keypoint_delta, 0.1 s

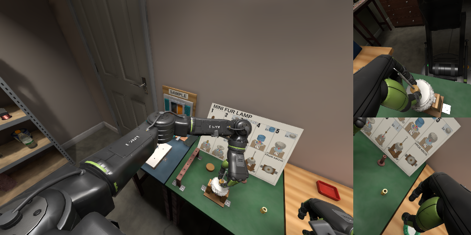R 375 470 100, -1 100 0, 40 1 92, 14, tips 15 26 124, 15 67 126, 6 44 74, -10 40 66, -21 39 59. L 179 499 237, -27 96 -3, -10 0 99, 5, tips 16 -33 124, 16 -60 125, 7 -45 63, -10 -43 56, -22 -42 51. Base. Camera 636, 0 61 79, 100 0 0

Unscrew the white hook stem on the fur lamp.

R500500500499500496503500504t500500500i499501500m500500500r500500500l501500500 L496501512501500473514500486t501486496i502514495m500501500r500501500l501500500 B500500500
